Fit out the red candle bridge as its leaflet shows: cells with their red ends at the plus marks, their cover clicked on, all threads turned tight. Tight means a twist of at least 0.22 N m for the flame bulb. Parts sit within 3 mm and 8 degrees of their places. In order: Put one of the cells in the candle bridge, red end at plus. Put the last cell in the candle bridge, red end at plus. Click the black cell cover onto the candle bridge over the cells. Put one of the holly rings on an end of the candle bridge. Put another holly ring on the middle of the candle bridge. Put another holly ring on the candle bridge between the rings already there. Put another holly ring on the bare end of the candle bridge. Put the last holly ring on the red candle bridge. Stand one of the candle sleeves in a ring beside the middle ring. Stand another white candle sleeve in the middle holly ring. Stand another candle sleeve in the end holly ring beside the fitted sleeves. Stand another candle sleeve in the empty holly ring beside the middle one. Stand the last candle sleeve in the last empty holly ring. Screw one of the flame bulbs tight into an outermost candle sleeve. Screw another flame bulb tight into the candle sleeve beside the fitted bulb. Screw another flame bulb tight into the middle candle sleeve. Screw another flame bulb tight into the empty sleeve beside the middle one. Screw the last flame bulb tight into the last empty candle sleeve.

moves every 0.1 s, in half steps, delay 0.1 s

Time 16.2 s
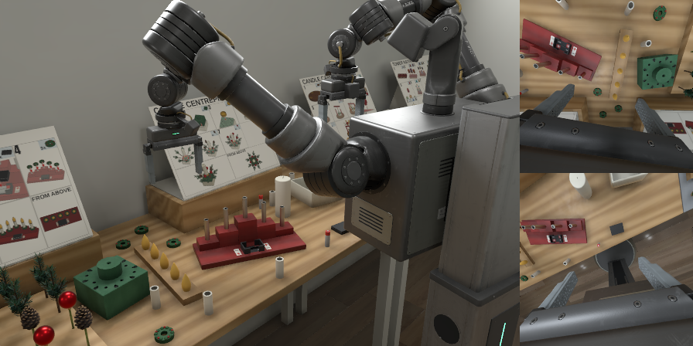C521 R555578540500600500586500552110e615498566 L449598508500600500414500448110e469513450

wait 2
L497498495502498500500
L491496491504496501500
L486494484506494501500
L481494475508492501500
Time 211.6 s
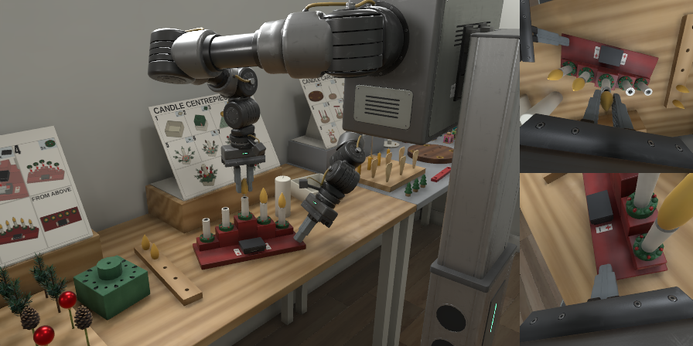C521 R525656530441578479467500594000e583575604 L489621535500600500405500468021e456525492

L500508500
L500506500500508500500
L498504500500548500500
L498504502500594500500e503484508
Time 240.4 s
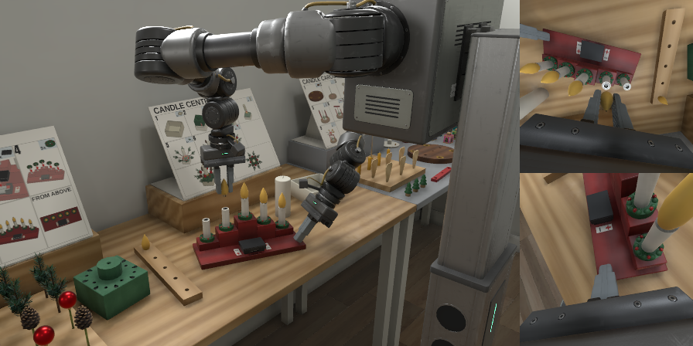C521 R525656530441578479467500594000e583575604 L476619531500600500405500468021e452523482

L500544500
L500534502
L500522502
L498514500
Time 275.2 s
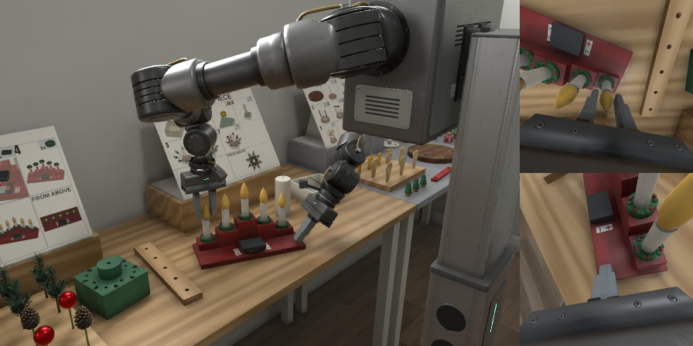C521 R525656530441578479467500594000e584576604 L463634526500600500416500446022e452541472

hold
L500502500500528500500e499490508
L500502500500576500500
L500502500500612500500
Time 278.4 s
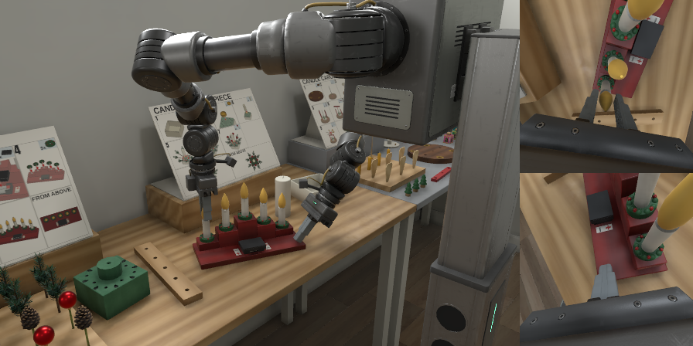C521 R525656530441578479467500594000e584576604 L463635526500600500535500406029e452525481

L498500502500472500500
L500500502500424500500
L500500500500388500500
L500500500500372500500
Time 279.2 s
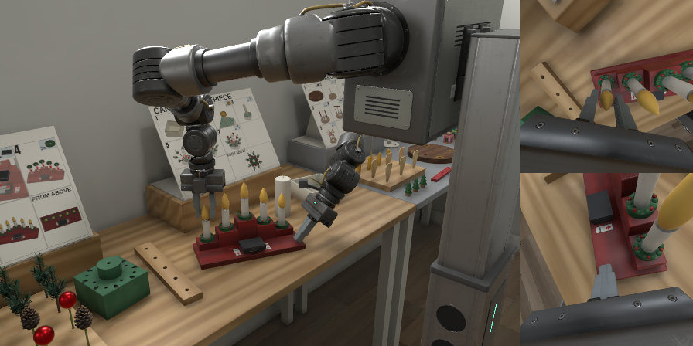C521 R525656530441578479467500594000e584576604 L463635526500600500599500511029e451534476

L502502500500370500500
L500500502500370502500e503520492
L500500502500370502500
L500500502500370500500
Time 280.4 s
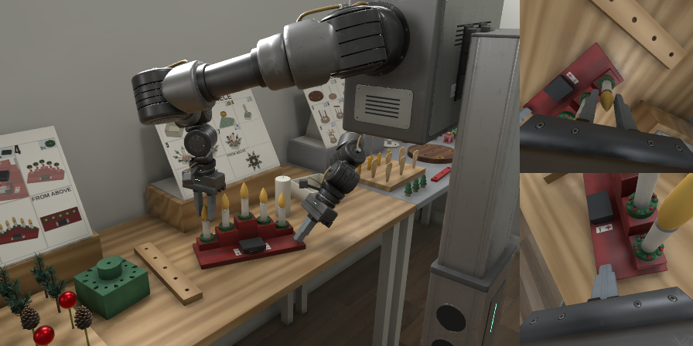C521 R525656530441578479467500594000e584576604 L463635526500600500410500543029e452541472

L500500500500370500500e500500500
L500500500500370500500e500498502
L498500500500398500471e498492502
L498500500500444500500
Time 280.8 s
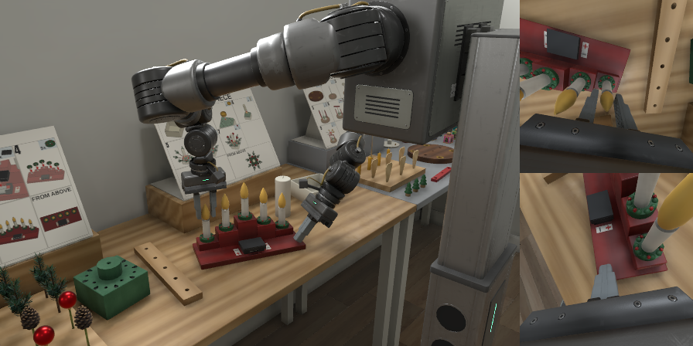C521 R525656530441578479467500594000e584576604 L463635526500600500413500451029e452541473

hold
hold
hold
hold
L500500500500528500500
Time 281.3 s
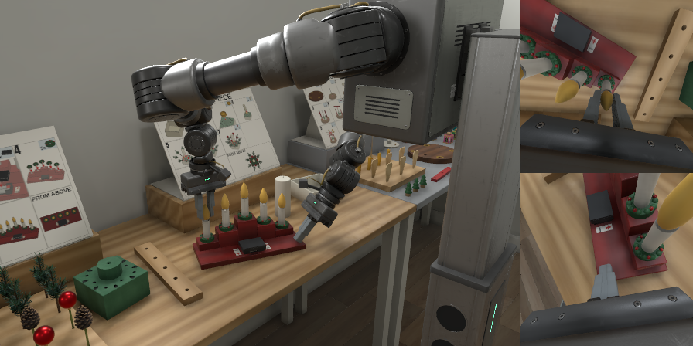C521 R525656530441578479467500594000e584576604 L463635526500600500417500444020e452540473

L500500500500576500500
L500500500500612500500e497476510
L500500500500626500500
L500500500500628500500
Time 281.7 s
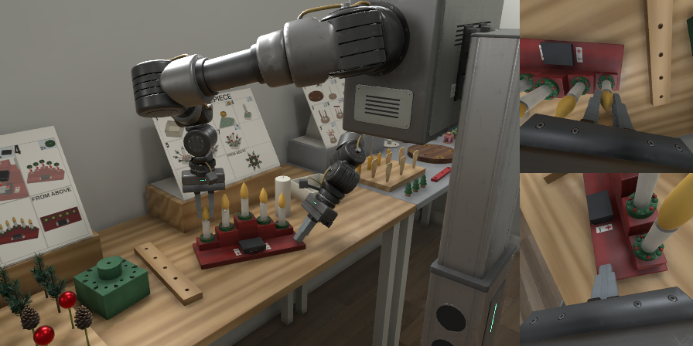C521 R525656530441578479467500594000e584576604 L463635526500600500400500506020e451537474

L500500500500630500500e498474516
L500500500498630500500
L500500500500632500500
L500500500500630500500
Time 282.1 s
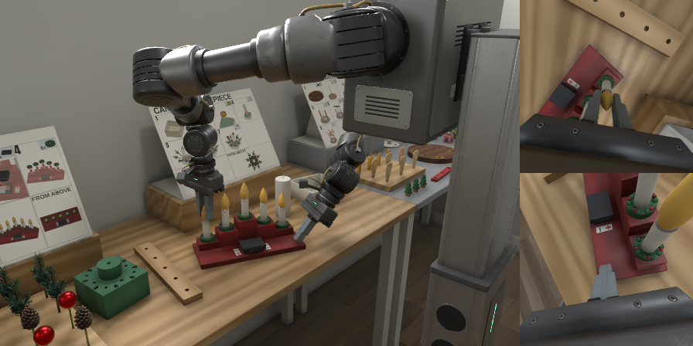C521 R525656530441578479467500594000e584576604 L463635526500600500434500575020e451533476

L500500500500628500500e501474518
L500500500500628500500
L500500500500632500500
L500500500500632502500e502488512
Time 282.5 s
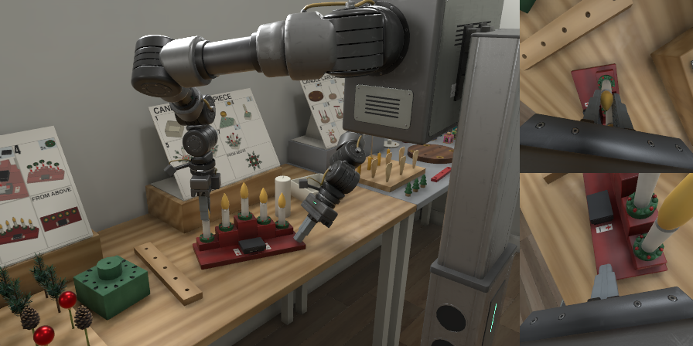C521 R525656530441578479467500594000e584576604 L463635526500600500529500596020e451527480

L500500500500628500500e501498506
L500500500500628500500e500502500
L500500500500630500500e500504500
L500500500500630500500
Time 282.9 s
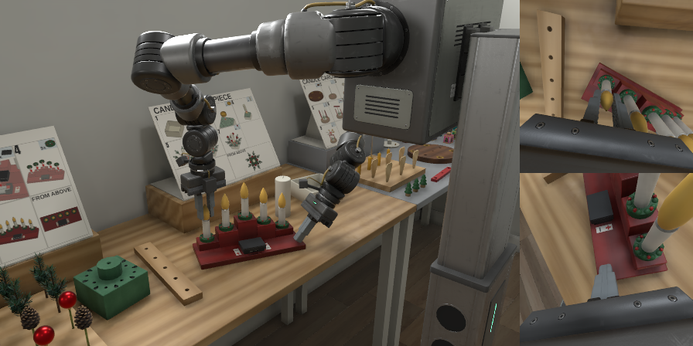C521 R525656530441578479467500594000e584576604 L463635526500600500588500547020e451526480

L500500500500628500500e500502500
L500500500500630500500e500502500
L500500500500630500500e500502500
L500500500500630500500e500498500
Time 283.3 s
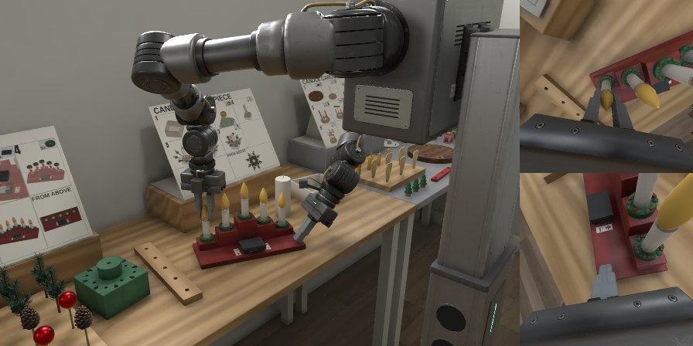C521 R525656530441578479467500594000e584576604 L463635526500600500592500460020e451526480

L500500500500630500500e500498500
L500500500500602500500
L500500500500556500500
hold
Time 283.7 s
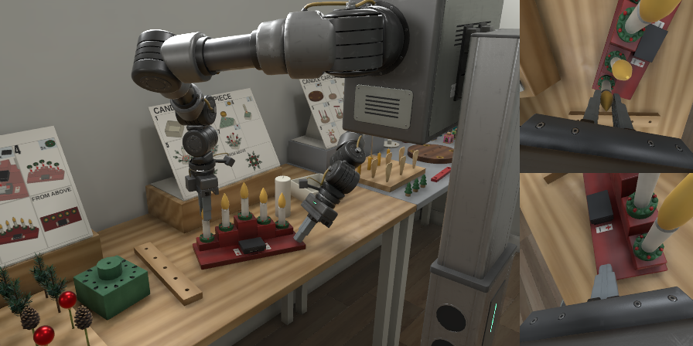C521 R525656530441578479467500594000e584576604 L463635526500600500537500407020e452526481

hold
hold
L500500500500500500510
L500500500500500500509
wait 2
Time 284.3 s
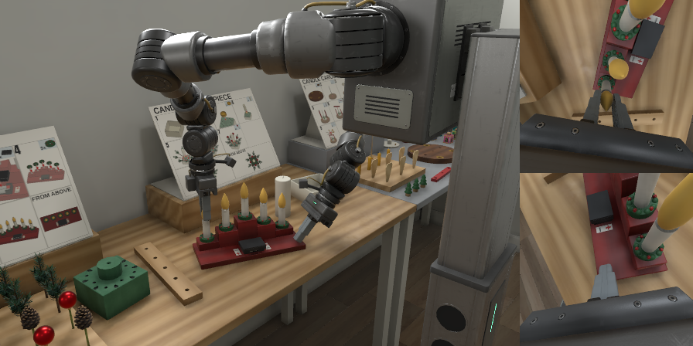C521 R525656530441578479467500594000e584576604 L463635526500600500534500406030e452525481

L500500502500472500500
L500500502500424500500
L500502500500388500500
L498502498500374500500
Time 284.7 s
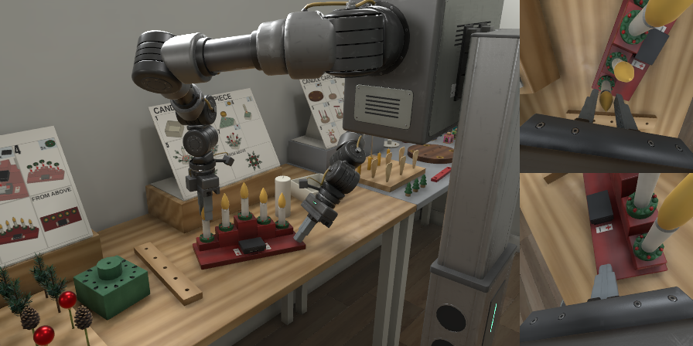C521 R525656530441578479467500594000e584576604 L463635527500600500555500416029e451527480

L498500500500370500500
L500500502500370500500
L500500502500368500500
L500502500500370500500e501522490
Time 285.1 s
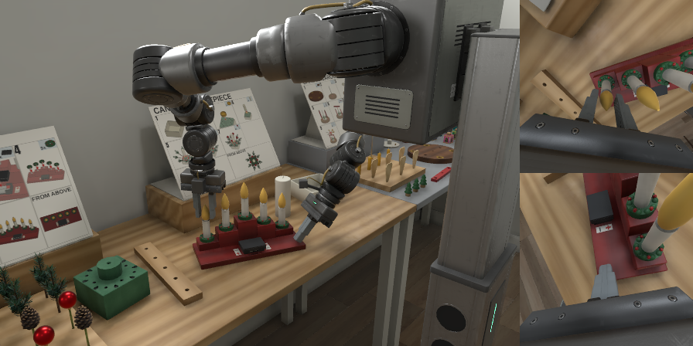C521 R525656530441578479467500594000e584576604 L463635526500600500600500500029e451534476

L500502500500372500500
L500500500500370500500
L500500500500370500500
L498500500500368500500
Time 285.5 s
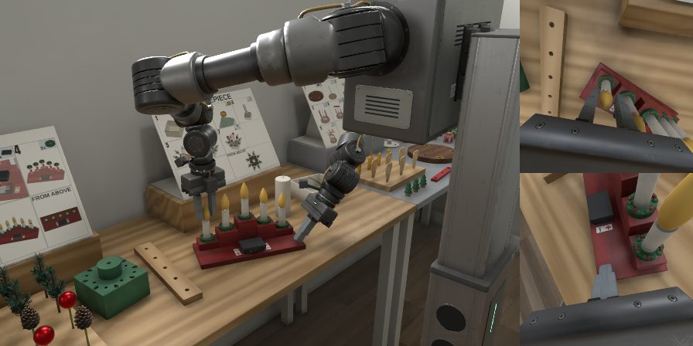C521 R525656530441578479467500594000e584576604 L463635526500600500562499578029e452539473

L500502500500370500500
L500502500498370500500e502508500
L500500502498370500500e501500504
L500500502500370500500e500498502
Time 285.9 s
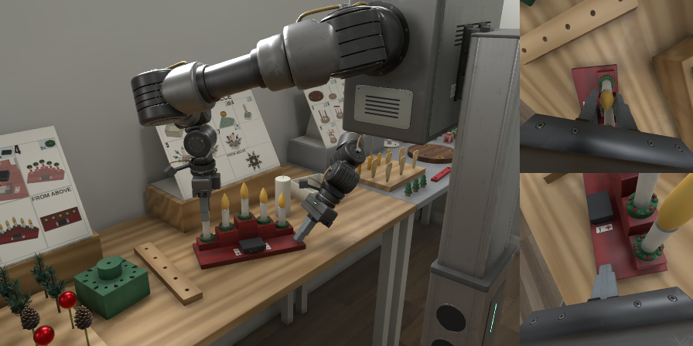C521 R525656530441578479467500594000e584576604 L463635526500600500488500599029e452542472

L500500502500370500500e500500500
L500500500500370500500e500498500
L500500500500370500500e500496502
L500500500500370500500
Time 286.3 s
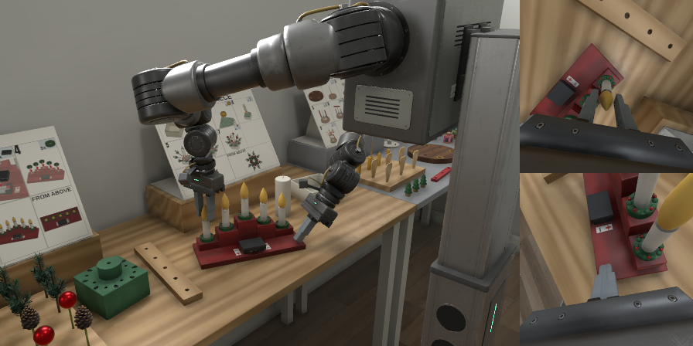C521 R525656530441578479467500594000e584576604 L463635526500600500409500542029e452541472

L500500500500372500500e500500500
L500500500500370500500
L500500502500398500471
L500502500500444498500e500506498
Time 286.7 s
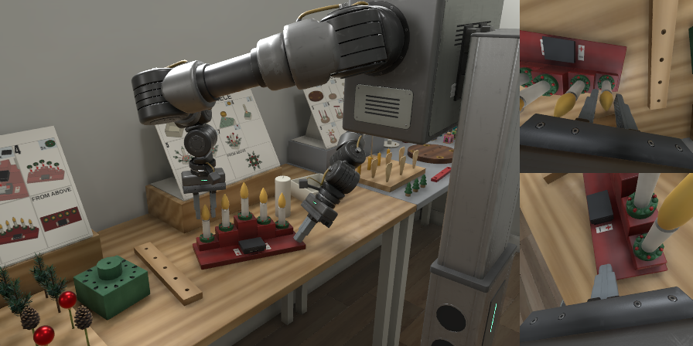C521 R525656530441578479467500594000e584576604 L463635526500600500406500466029e452542472

hold
hold
L500500502500528500500
L500500502500576500500
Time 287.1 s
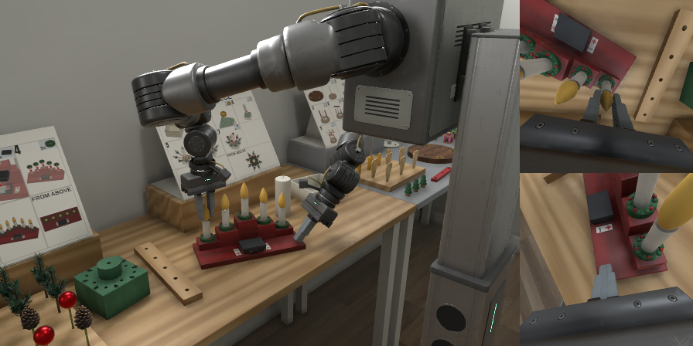C521 R525656530441578479467500594000e584576604 L463635526500600500417500445021e452542472

L500502502500612500500
L500502502500626500500e497476510
L500502502500628500500
L500502502500632500500
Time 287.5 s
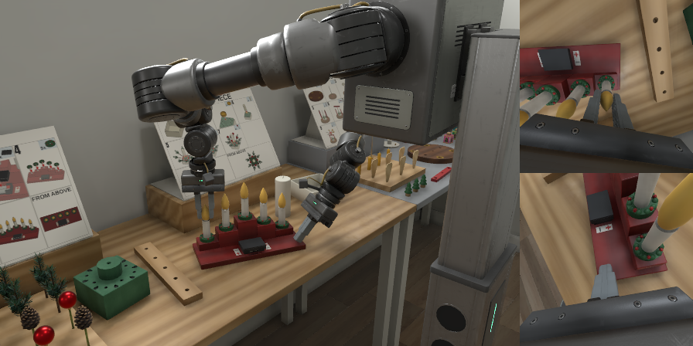C521 R525656530441578479467500594000e584576604 L463635526500600500401500517021e452538474

L500502500500632500500e496474512
L500502500500630500500
L500502500500630500500
L500502500498630500500
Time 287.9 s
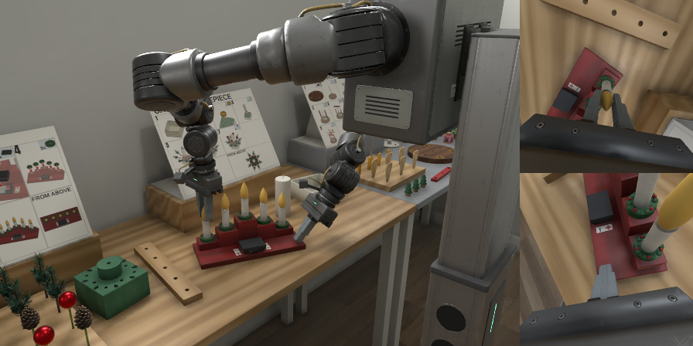C521 R525656530441578479467500594000e584576604 L463635526500600500452500588021e451533476

L500502500498630500500e501472520
L500502500500628500500
L500502500500630500500
L500502500500630500500
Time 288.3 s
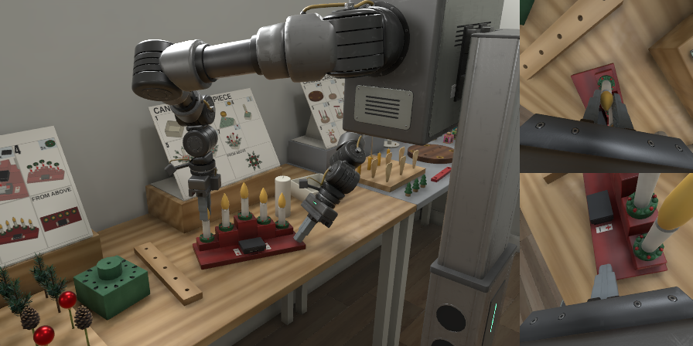C521 R525656530441578479467500594000e584576604 L463635526500600500528500596021e451529479

L500502500500630500500e502486512
L500502500500628500500e501498504
L500502500500630500500e501502504
L500500500500628500500e500502500
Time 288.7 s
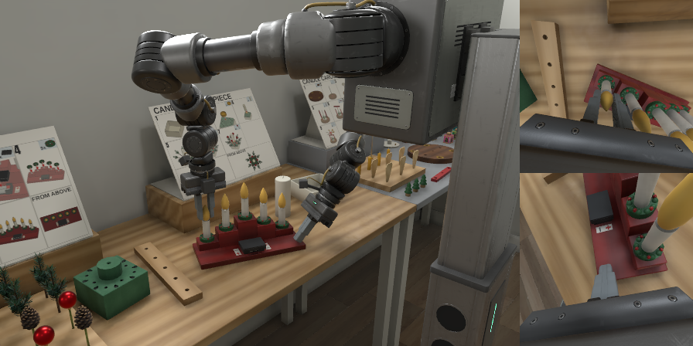C521 R525656530441578479467500594000e584576604 L463635526500600500593500537021e452526481

L500500500500630500500e500502500
L500500500500630500500e500504500
L500500500500630500500e500502500
L500500500500632500500e500500500
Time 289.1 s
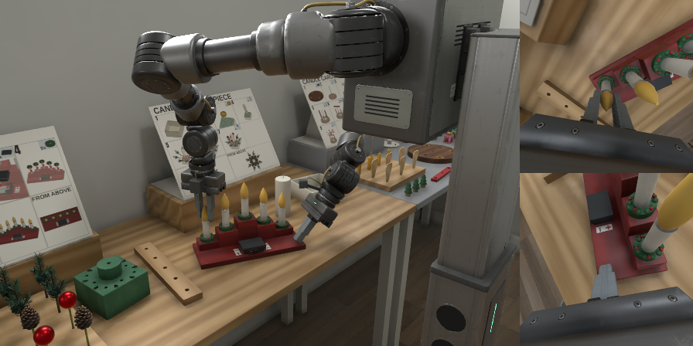C521 R525656530441578479467500594000e584576604 L463635526500600500587500451021e452526481

L500500500500606500500
L500500500500560500500
hold
hold
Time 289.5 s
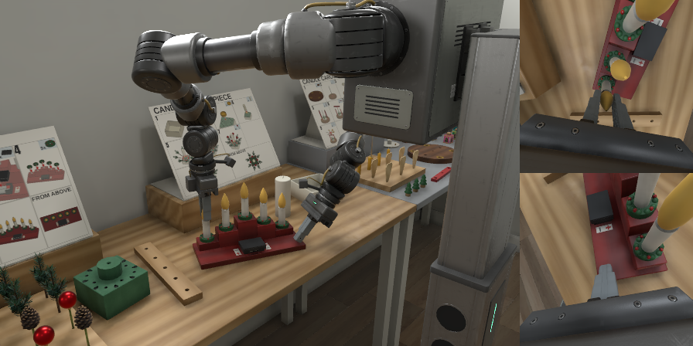C521 R525656530441578479467500594000e584576604 L463635526500600500536500407021e452526481

hold
L500500500500502500510
L500500500500502500509
hold
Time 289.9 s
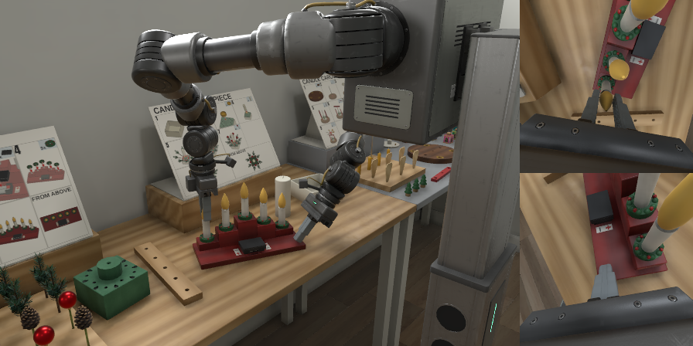C521 R525656530441578479467500594000e584576604 L463635526500600500536500407030e452526481

hold
R502500502 L498492502
R500482502e491486507 L498476502
R502454500e488474516 L500452500
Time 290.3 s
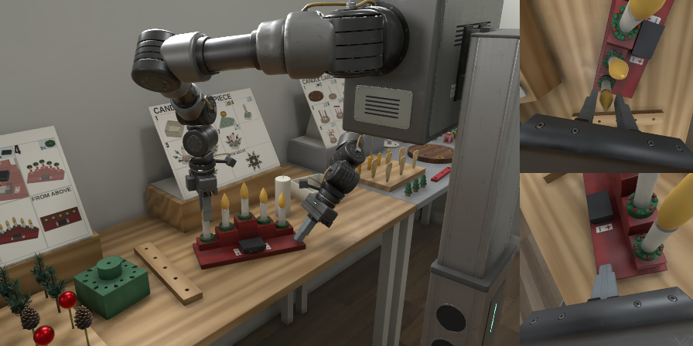C521 R525656530442579479467500594000e584576604 L463634526500600500535500406030e452525481

R504422499e484460526 L500428498
R512404502500500500540e488454531 L498418486500500500530
R520400505500500500540e487450533 L496426469
R531404506500500500540e488450531 L491442446
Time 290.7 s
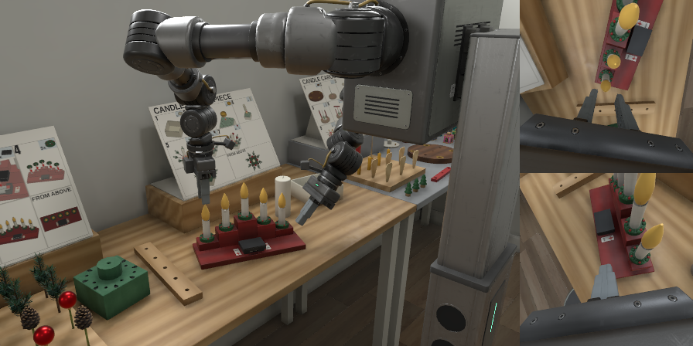C521 R527640530442579479467500594000e581569609 L462620525500600500535500406039e450516478

R544410506500500500540 L486454427
R553414508500500500540 L484462413
R563420509500500498529 L483470405
R563432511 L485476409
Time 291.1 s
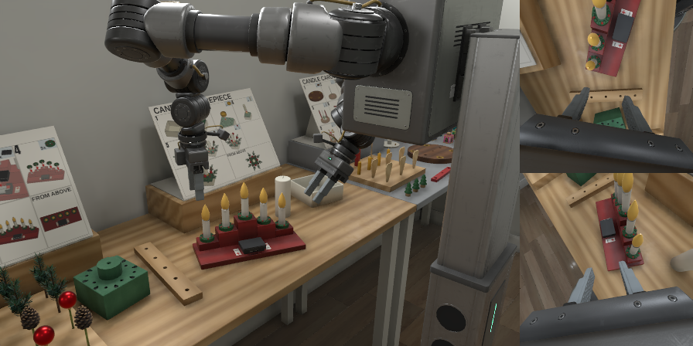C521 R538620531442578479467501594059e576554615 L459610508500600500535501406060e446507458

R557448510 L487484423e498500415
R541470510 L491490448e500510441
R521488507 L495496477
hold
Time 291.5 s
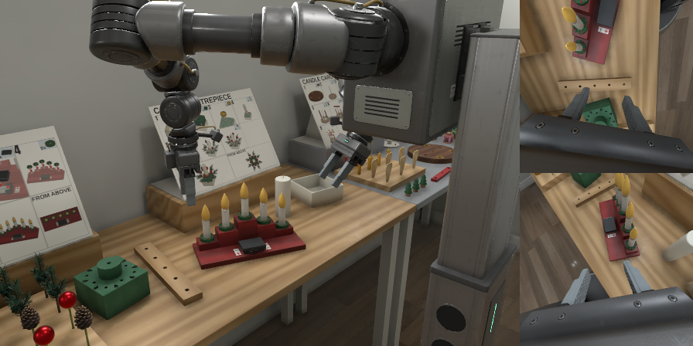C521 R546612533442579479467500594060e564540612 L457608496500600501535501406060e446508445

hold
hold
R500500500502500500500 L500500498
hold
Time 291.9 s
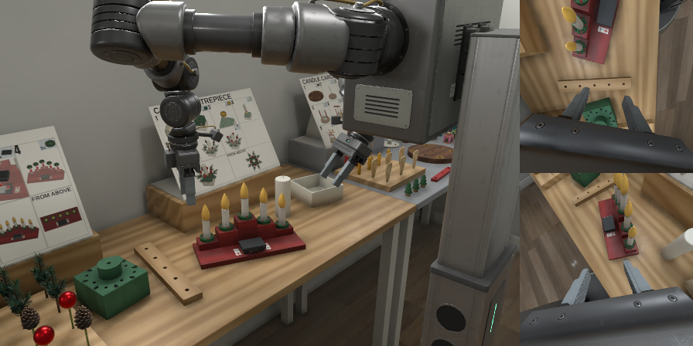C521 R547612533442579479467500594060e563538611 L457608497500600500535500406060e446508445

hold
hold
hold
hold
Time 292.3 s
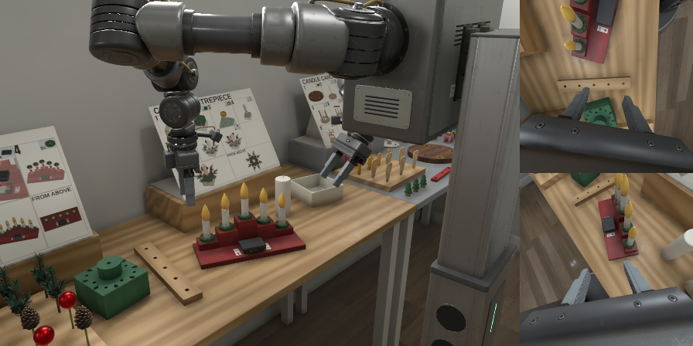C521 R546612533442579480467500594060e561537610 L457608496500600500535500406060e446508445

hold
hold
hold
hold
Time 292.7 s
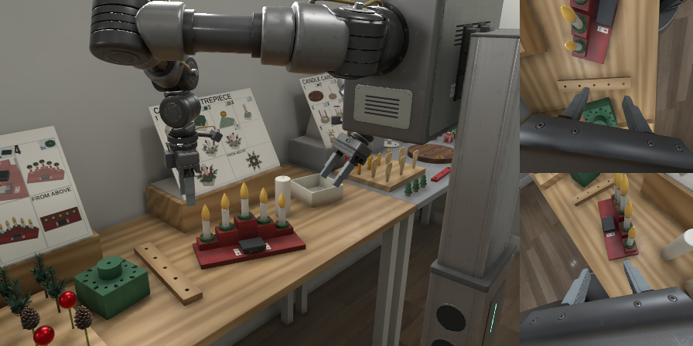C521 R546612533442579480467500594060e561537610 L457608496500600500535500406060e446508445

hold
hold
hold
hold
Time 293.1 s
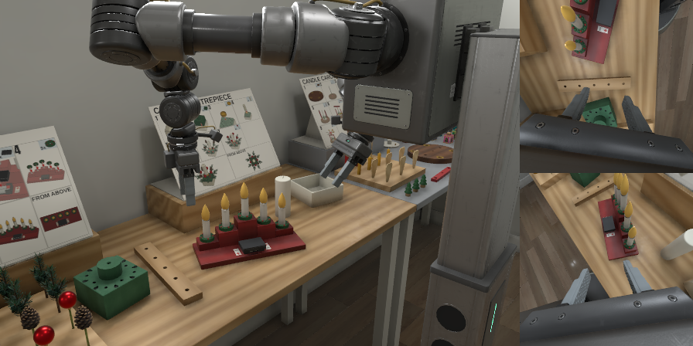C521 R546612533442579480467500594060e561537610 L457608496500600500535500406060e446508445

done
